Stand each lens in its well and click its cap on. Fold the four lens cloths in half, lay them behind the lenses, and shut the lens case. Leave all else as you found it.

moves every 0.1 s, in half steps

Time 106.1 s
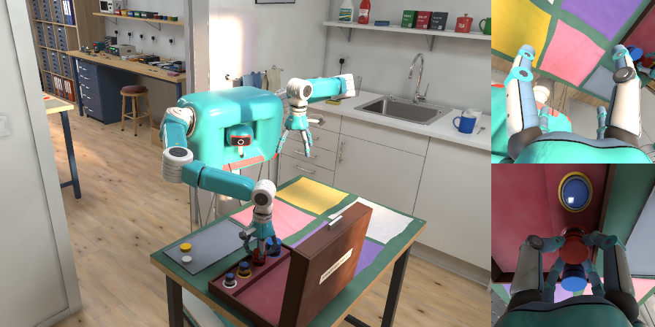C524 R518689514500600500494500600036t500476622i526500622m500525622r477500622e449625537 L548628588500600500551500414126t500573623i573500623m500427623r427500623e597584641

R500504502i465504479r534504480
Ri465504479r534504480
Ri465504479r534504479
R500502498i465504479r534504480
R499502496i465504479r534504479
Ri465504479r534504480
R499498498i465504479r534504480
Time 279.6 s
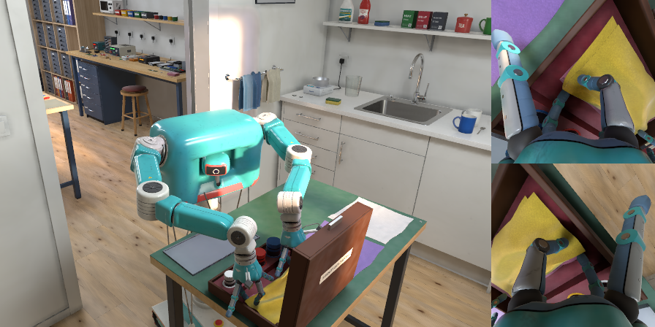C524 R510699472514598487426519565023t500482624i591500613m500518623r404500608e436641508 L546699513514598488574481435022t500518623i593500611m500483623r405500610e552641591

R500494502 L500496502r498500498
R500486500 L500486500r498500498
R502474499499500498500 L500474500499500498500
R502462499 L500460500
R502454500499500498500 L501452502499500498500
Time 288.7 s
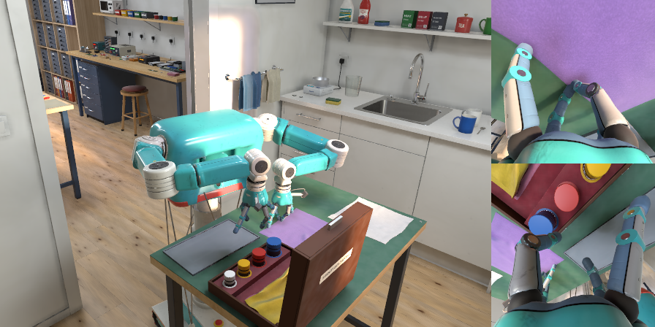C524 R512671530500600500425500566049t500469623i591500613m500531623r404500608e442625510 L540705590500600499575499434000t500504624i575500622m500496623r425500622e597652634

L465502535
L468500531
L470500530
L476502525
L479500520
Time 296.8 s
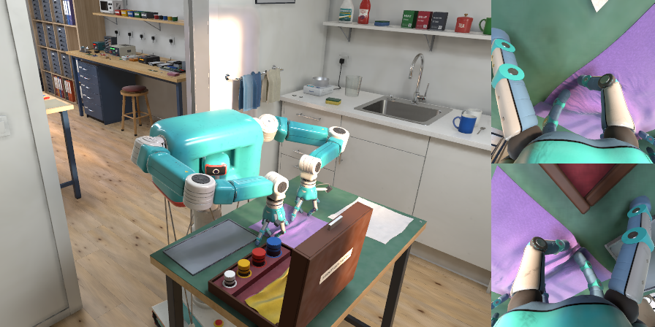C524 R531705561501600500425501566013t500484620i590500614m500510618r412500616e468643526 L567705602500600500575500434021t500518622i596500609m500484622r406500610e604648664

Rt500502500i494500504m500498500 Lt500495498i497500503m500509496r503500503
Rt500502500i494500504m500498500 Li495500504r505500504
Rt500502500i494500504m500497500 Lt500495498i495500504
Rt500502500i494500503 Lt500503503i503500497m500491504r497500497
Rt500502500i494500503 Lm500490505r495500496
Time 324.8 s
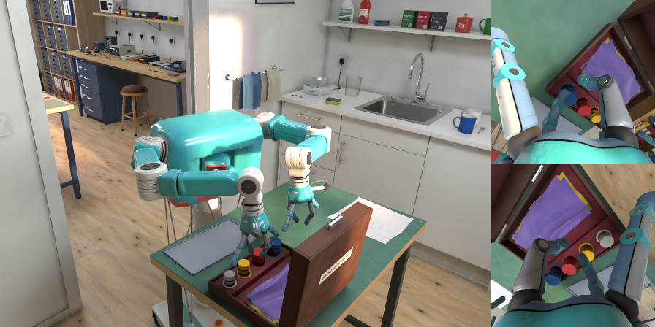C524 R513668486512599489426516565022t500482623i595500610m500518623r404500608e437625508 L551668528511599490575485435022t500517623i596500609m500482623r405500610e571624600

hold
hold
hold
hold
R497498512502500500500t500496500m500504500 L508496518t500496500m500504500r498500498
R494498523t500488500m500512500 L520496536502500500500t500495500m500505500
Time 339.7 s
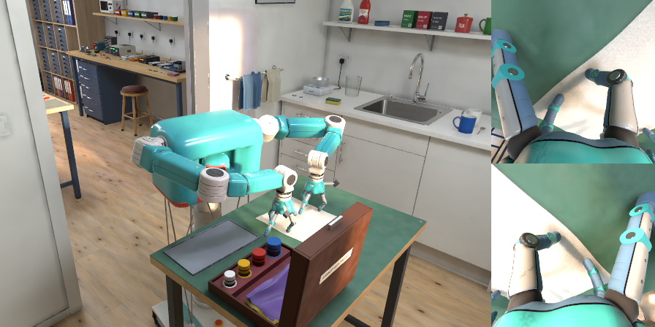C524 R540704575500600500425500566052t500468623i595500610m500533623r404500608e478643537 L576705615501600500575499434045t500531622i593500612m500473622r407500612e603640681

Rt500499500 L497504503i495500504r505500504
Rm500501501 Li495500504m500501501r505500504
Lt500503501i506500495m500491502r494500495
hold
R498504501t500503501m500497501 Lt500502501m500501502
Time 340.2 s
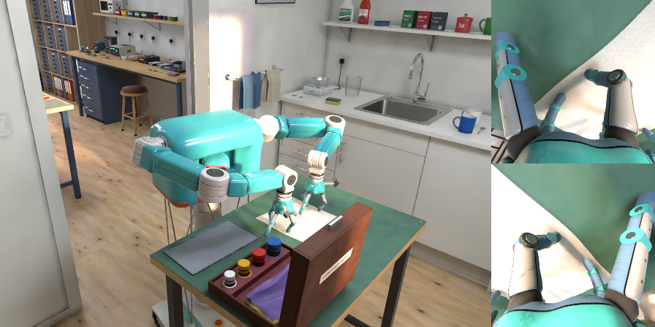C524 R540704575500600500425500566052t500468623i595500610m500533623r404500608e478643538 L576705615501600499575499434044t500531623i591500613m500474622r409500613e603640681

R495504503t500504500m500496500 L495504505m500502501
R495504505m500496500 L494504507m500503501
R492506506t500501500m500495500 L492506506m500504501
R490504508m500495500 L492506508
R490504508m500495500 L489504510t500499500m500504501
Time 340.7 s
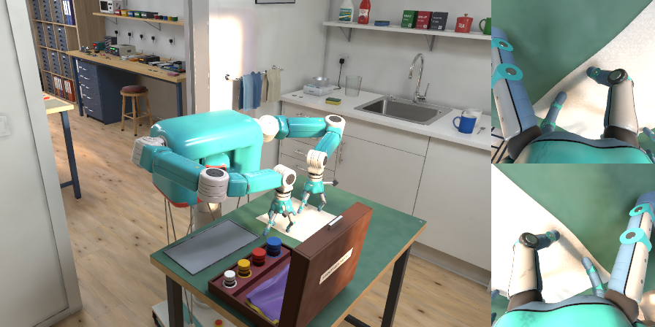C524 R539704576501600499425501566050t500464624i595500610m500528623r404500608e478643537 L575705616501600499575499434045t500536624i596500608m500477623r404500608e603640682

R490504508t500502499m500496500 L489504510m500505500
R490504508m500496500 L489506510t500498499m500505500
R490504508t500502499m500496500 L489504510t500498499m500504500
R490504508t500502499m500496500 L489504510t500498499m500504500
R490504508t500501500m500497501 L490504508t500499500m500504501
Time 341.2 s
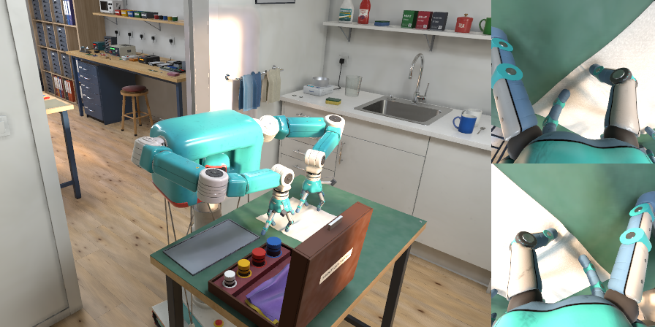C524 R537704577501600499425501566047t500461624i595500610m500521622r404500608e477643536 L574705617501600499575499434042t500540623i596500608m500485622r404500608e603640682

R492504506t500501500m500497501 L492504508t500499500m500503501
R495504505t500501500m500497501 L492504506t500499500m500503501
R495506505m500496501 Lt500499500m500504501
Rt500501500m500496501 Lt500499500m500504501
R498504501t500501500m500496501 Lt500499500m500504501
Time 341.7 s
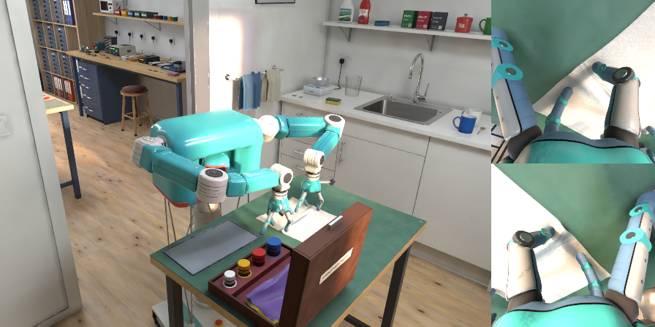C524 R536704578501600499425501566044t500457624i595500610m500515623r404500608e477643536 L573705618501600500575499434040t500544624i596500608m500491623r404500608e603640683

Rm500496500 Lt500499499m500505500
Rm500495500 Lt500495499i499500501m500504498r501500501
Rt500504499i501500499m500496498r500500501 Lt500491499i496500503m500509495r504500504
Rt500508498i499500501m500491495r502500502 Lt500489499i495500504m500511493r505500504
Rt500511498i496500504m500488494r505500504 Li495500504r505500504
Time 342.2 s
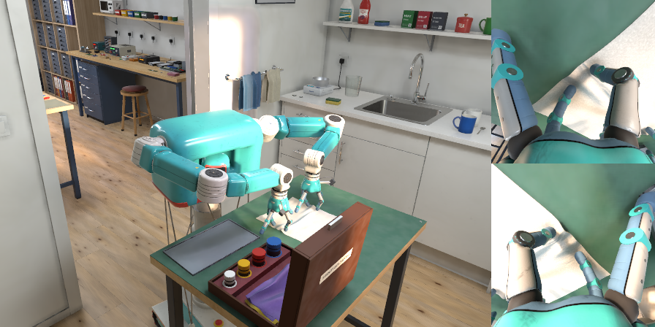C524 R536704578500600500425500566038t500460623i595500610m500511622r404500609e477643536 L573705618501600500575499434027t500540623i593500611m500499620r406500611e603640683

Ri494500505r505500504 L497504503501500502500t500492499i495500504m500506497r505500504
Ri493500505r505500504 Lt500493499i495500504r505500504
Rt500507499i495500504m500497499r505500504 Lt500501500i505500496m500493506r495500495
Rt500498501i498500501m500509505r501500501 Lm500495509
Rt500498501i508500493m500505506r494500495 Lt500501501m500497508r493500494
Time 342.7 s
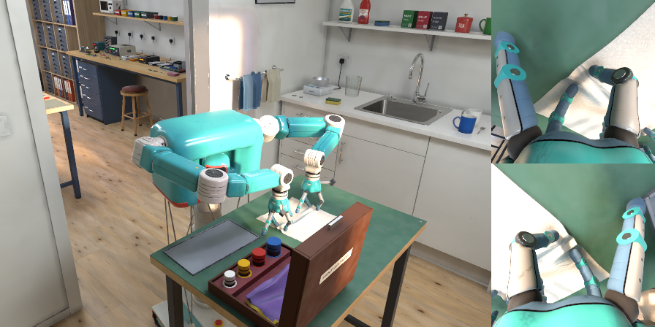C524 R537705578501600499425501566025t500464622i588500615m500502618r411500614e477643536 L573705618500600499575499434025t500539622i593500611m500500622r408500612e603640683

Lm500502503
Rm500499502 Lt500495500i500500499m500500497r499500500
Rm500497501 Lt500491498i497500503m500505494r503500503
Rm500497503 Lt500490498i495500504m500507494r505500504
Rt500504500m500496498r500500501 L500498502i496500503m500501499r504500503
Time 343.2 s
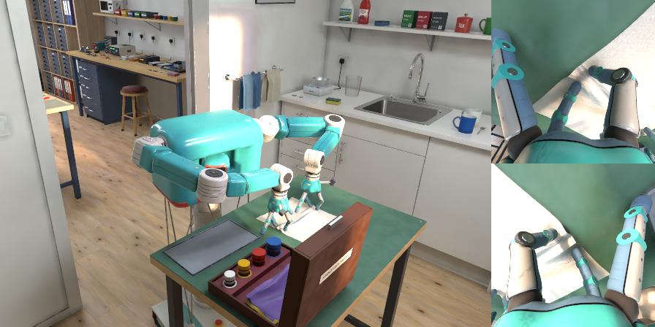C524 R536704578500600500425500566029t500462623i592500612m500504623r404500609e477643536 L573705618500600499575499434015t500537622i594500611m500509618r406500611e603640683

R503506497t500509498i502500499m500491494r503500503 L500490500t500492500i499500500m500483505r501500500
R505508495t500511498i498500501m500489492r505500504 L507484496t500495501i502500498m500468506r496500497
R505504495t500509498i496500503m500490494r507500505 L512484493i505500496m500466505
Ri495500504r507500505 L510490492m500474502
R500502500i494500504m500497499r505500503 L508494494m500485500r499500499
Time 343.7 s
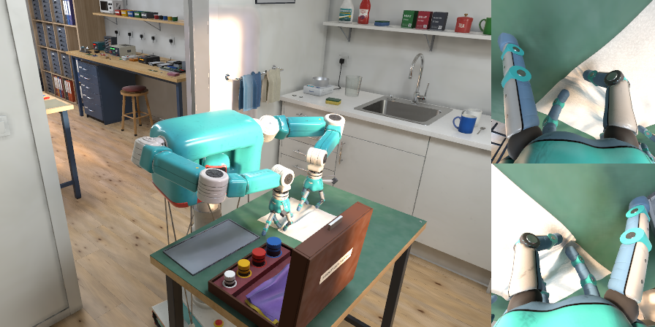C524 R537705577500600499425501566009t500471621i589500614m500493617r413500616e477643537 L575702617499600500575501434036t500528623i590500614m500479624r404500609e603639682

Rt500504499m500497501 L505498495
R500502500t500503500i496500503m500498503 L503502497i503500497
Rt500502500i495500503m500499503 L502508500i503500497
Rm500500502 L500512502r498500498
Rt500500501i500500499m500502503r495500497 L500508502
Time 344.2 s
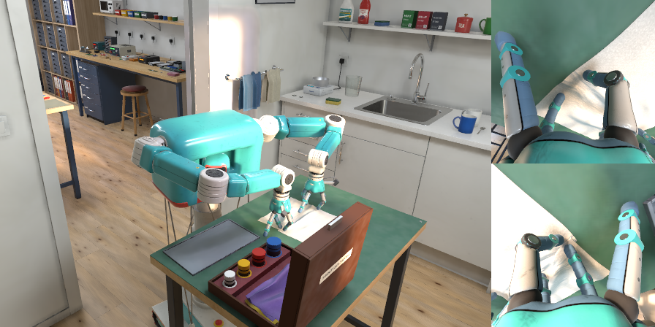C524 R538705577500600499425501566004t500473621i582500619m500490620r419500620e477643537 L576704616499600500575501434043t500528623i591500613m500472623r405500610e603640682

Rt500499501i502500498m500504503r493500495 L500502500
Rt500498501i503500498m500505503r492500495
Ri505500497m500506503r493500495
Rt500497501i506500497m500507504r493500495
Ri506500496r494500495 Lt500501501
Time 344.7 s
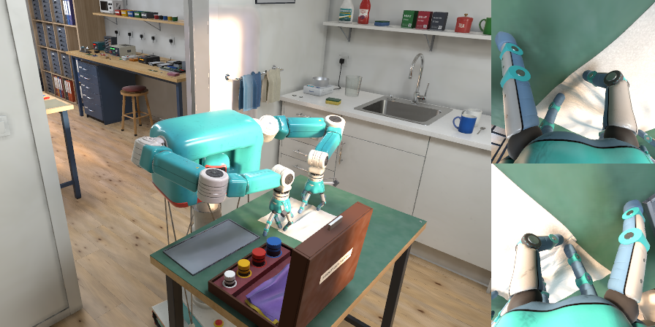C524 R538705577500600499425501566005t500472622i587500616m500491620r411500615e477643537 L576705616499600500575501434043t500528623i591500613m500471623r405500610e603640682

Ri505500496r495500496 L500502500
Ri504500497m500507504
Rt500497501i504500497r496500496 Lm500501500
L500504502
Ri502500498
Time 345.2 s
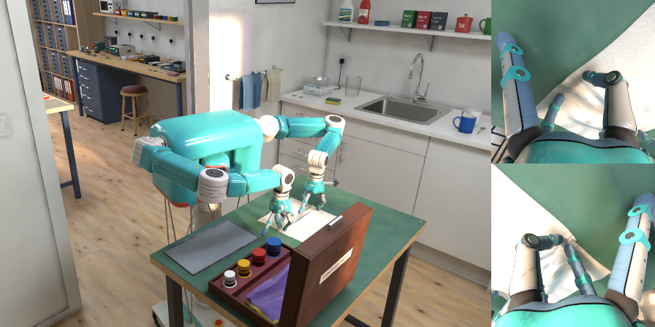C524 R538705577500600499425501566005t500472622i593500611m500491621r408500612e477643537 L576705616500600500575500434043t500527623i591500613m500471623r405500610e603640682

Rm500507504
Ri502500498r496500497 Lt500502501
hold
Lm500502500
hold
Lt500503501
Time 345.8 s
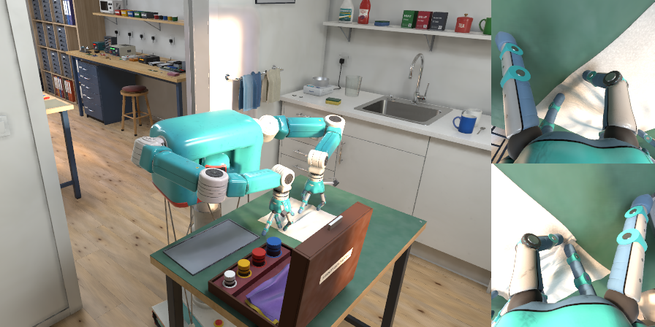C524 R538705577500600499425501566005t500472622i592500612m500491621r406500610e477643537 L576705616500600500575500434042t500528623i591500613m500472623r405500610e603640682

hold
L500502500
hold
Rm500511505
Rt500498501m500522507r498500498
Rt500500501m500533504 Lt500503500
Rm500534503
Rt500500501m500534500r497500497
Rm500532498 L500502500t500503501
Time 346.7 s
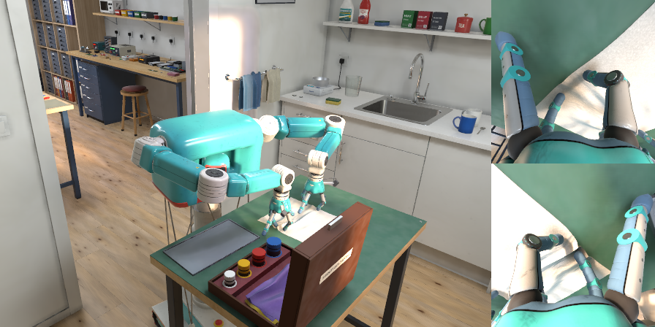C524 R538705577500600499425501566029t500473622i592500612m500515622r406500610e477643537 L576705616500600500575501434043t500528623i591500613m500472623r405500610e603640682

Rt500499501m500527497
Rt500499502i503500497m500520498 L500502500
R500504500t500499501i504500496m500504501r498500498
Rt500503499i503500497m500490502r499500499
R500504500t500506498i499500500m500481500r502500502
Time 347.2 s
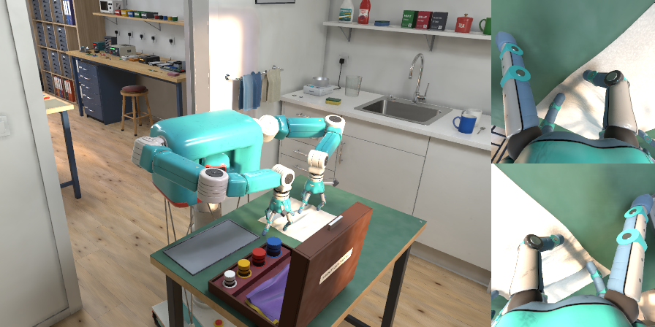C524 R538704577501600499425501566052t500473623i592500612m500538621r406500611e477643537 L576705616500600500575500434043t500528623i591500613m500472623r405500610e603640682

R500504498t500506498i497500502r505500504
R503504497i496500503r506500505
R505502495t500503499i497500502m500488498r506500504 Lm500500499
Rt500502499i499500501m500490498r505500503
R503502497t500502500m500491499r504500503
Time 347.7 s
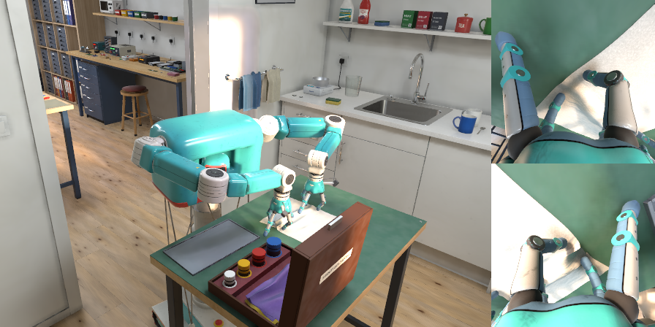C524 R538705577500600500425500566032t500480620i584500618m500525620r414500616e478643537 L576705616500600500575500434042t500528623i591500613m500473623r405500610e603640682

R500502498i501500499m500496500r505500503 Lt500503502m500499501
Rt500499501i502500499m500499501 Lm500499501
Rt500499501i503500498m500500501r499500499
Rt500498502m500501502r498500498
Rt500497502i504500497m500502502r496500497
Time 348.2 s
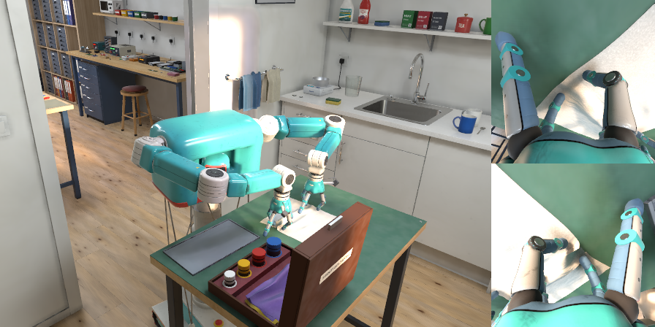C524 R538705577500600500425500566029t500481621i587500616m500523621r416500618e478643537 L576705616500600500575500434042t500528623i591500613m500472623r405500610e603640682

Ri504500496r495500497
Rt500498501i504500496r494500496 Lt500504501
R500502498i503500497
R500494498t500497501i502500498r496500497
R500486498t500496501i504500497r495500496
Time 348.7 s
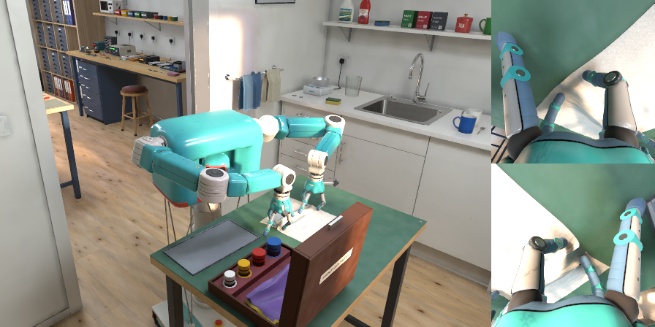C524 R538704577500600500425500566032t500479622i588500615m500524622r410500614e478643537 L576705616500600500575500434042t500527623i591500613m500472623r405500610e603640682

R503482497t500496501i509500492m500501501r494500495
R505484495i509500493 Lt500505501
R508490494i506500495
R508496494t500499500
R505502495
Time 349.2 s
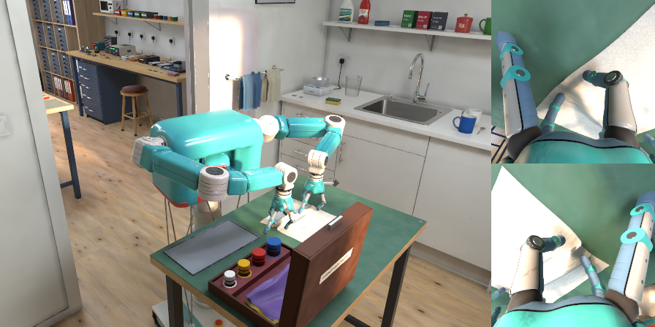C524 R540702575500600500425500566037t500475623i595500609m500526623r404500609e478641537 L576705616500600500575500434042t500528623i591500613m500472623r405500610e603640682

R503508497i501500499
R500510500 Lt500505501
R500510500
hold
hold
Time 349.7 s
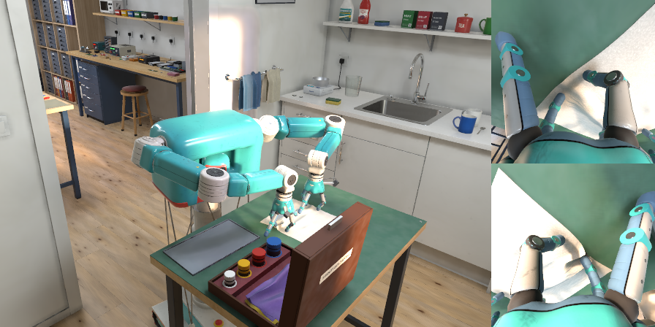C524 R540704574500600500425500566037t500475623i595500610m500526623r404500609e478642537 L576705616500600500575500434042t500528623i591500613m500472623r405500610e603640682

R500498502 Lm500498501
hold
hold
R500500500
hold
Lt500505502
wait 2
Lm500497501
R500502500
hold
Rm500499501
R500504502 Lm500497500
hold
L500504500
hold
Rt500500501
hold
Lm500499501
R500504500
hold
Rt500506500m500494500 Lt500497501i505500495m500504501r499500499
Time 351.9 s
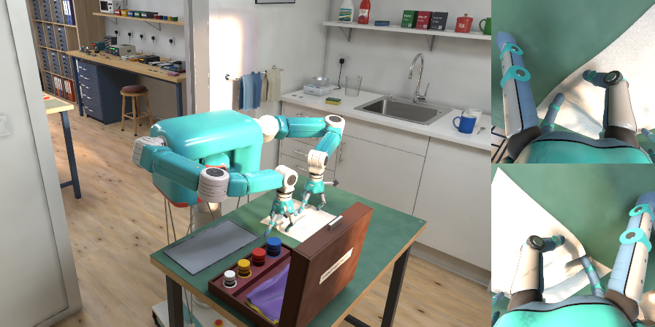C524 R540704575500600499425500566037t500475624i595500610m500525623r404500609e478642538 L576705616500600500575500434044t500528623i591500613m500471623r405500609e603640682

R500504502502500500500 L497504503501498502500t500490500m500511500
R497504503t500507499 L495504505t500496499i504500496m500506498
R495504505t500506498i501500499m500493498 L492504508t500490496i502500499m500513495r502500501
R492504508t500510496i499500501m500489495r503500503 L489504512t500487495i498500501m500513494r505500504
R491504510t500512495i496500504m500487494r505500504 L489502510i496500503r506500505
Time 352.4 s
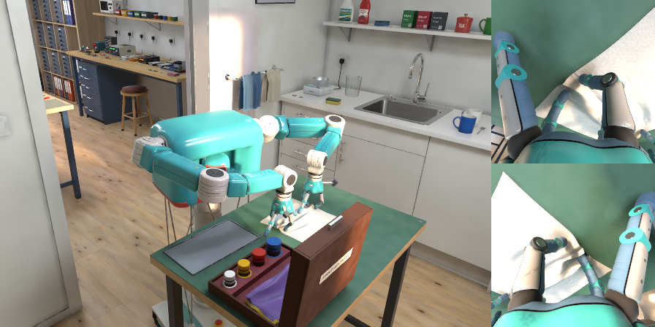C524 R539704575500600500425500566021t500482622i594500610m500516621r405500609e478643537 L575705617499600500576501435019t500518621i591500613m500485619r410500614e603640682

R492502508i494500505 L492500506i495500504m500506498r505500504
Rt500505498i493500505r505500504 L495500505i494500504r503500502
R498498501i495500504r505500504 L497500503t500498500i494500504m500502500r503500502
R498498501t500501500i495500503m500498500r506500504 L498500501
Rt500501500i495500503r506500504 Li495500503r502500502
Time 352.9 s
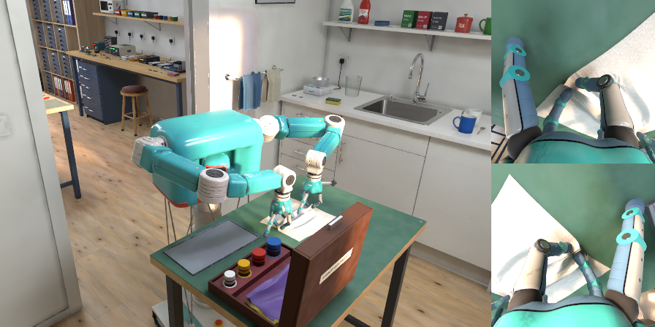C524 R539705576500600500425500566006t500489619i587500616m500508618r412500615e477643537 L574705617499600500576501435010t500513620i584500618m500490618r414500617e603640682

Rr506500504 Lt500498500m500502500r503500502
Rt500502500i495500503m500499500r506500503 Lt500497500r501500501
Rt500500501i495500503m500501501r506500503 Li498500501m500502500
R500500502i497500502m500502502r503500502 L497502503i498500501
R500502502t500498501i500500499m500503502 Lm500501501
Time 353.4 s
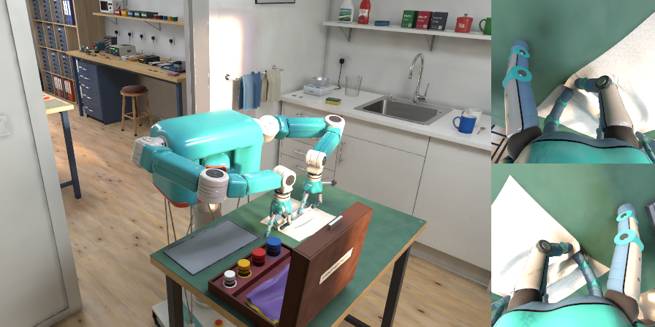C524 R539705576500600500425500566005t500490620i580500620m500508619r420500620e477643537 L574705617499600500576501435007t500512620i580500620m500492618r416500618e603640682

R500504502t500498502i503500498m500503502r497500498 Lt500499501m500498502r498500499
R500506502t500497502i505500496m500504502r495500497 Lt500500501i501500499m500497502r497500498
R498504501t500496503i507500496r493500495 L497504503t500501501i503500498m500496502r496500497
Ri507500495r492500495 Lt500501501i506500496r495500496
Ri507500496m500505503r493500495 Li508500495m500497502r495500496
